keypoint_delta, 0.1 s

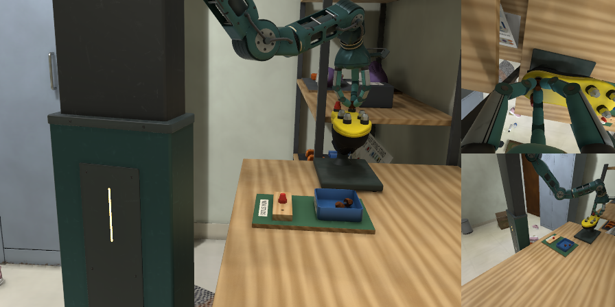R 338 192 1326, 9 99 5, -38 8 -92, 9, tips 0 -12 153, 11 6 152, -12 7 152. Base. Camera 1207, 0 25 97, 100 -1 0

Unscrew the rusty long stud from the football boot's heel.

R500501498486502495512499508t500512494i488493493m513492493 B500500500
